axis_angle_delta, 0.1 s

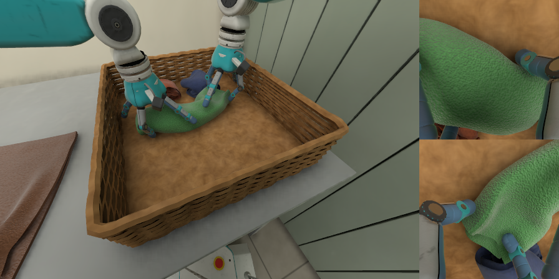R 545 -85 47, -4 10 -99, 59 80 6, 45, tips 0 -28 123, 96 0 109, 0 30 123, -96 0 108. L 462 94 27, 3 -7 -100, -96 28 -5, 75, tips 0 44 123, 96 0 109, 0 -45 123, -96 0 108. Base. Head -6 49. Camera 154 -8 291, 66 -7 -75, -10 -99 0

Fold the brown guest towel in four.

right position: 0.1 0.2 0.2; rotation: 0.49 0.31 0.81 0.2; gripper: 4.8; thumb: 0.0 -0.2 0.0; index: 0.1 0.0 0.0; middle: 0.0 0.1 0.0; ring: 0.0 0.0 0.1
left position: 0.0 0.0 0.0; gripper: 8.3; thumb: 0.0 0.5 0.0; index: 0.0 0.0 0.0; middle: 0.0 -0.4 0.0; ring: 0.0 0.0 0.0
base: 0.0 0.0 0.0
